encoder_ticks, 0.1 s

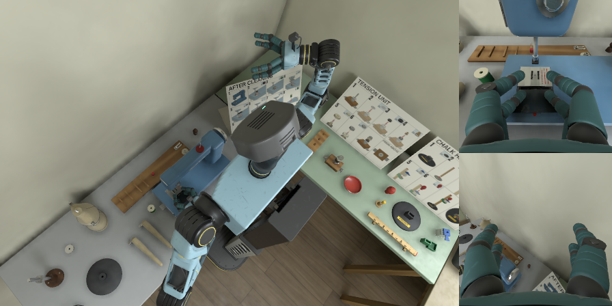R joints 13 61 65 142 -65 89 -79, 302 -266 614, 78 56 -28, 61 -79 10, 112, tips 19 -66 131, 19 66 131, -19 66 131, -19 -66 131. L joints -29 46 -61 124 106 67 10, 254 148 78, 88 0 -47, 0 -100 0, 32, tips 19 24 131, 19 -24 131, -19 -24 131, -19 23 131. Torso joints 806. Base. Camera -2 308 1290, 18 -35 -92, -73 -68 12
2194,2740,2792,3659,1303,3059,1155,112,19,-66,131,19,66,131,-19,66,131,-19,-66,131,1718,2575,1349,3455,3253,2805,2158,32,19,24,131,19,-24,131,-19,-24,131,-19,23,131,806,0,0,2048

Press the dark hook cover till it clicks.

2194,2741,2790,3658,1303,3058,1155,112,19,-66,131,19,66,131,-19,66,131,-19,-66,131,1721,2575,1350,3451,3254,2802,2159,32,19,24,131,19,-24,132,-19,-24,131,-19,26,132,806,0,0,2048
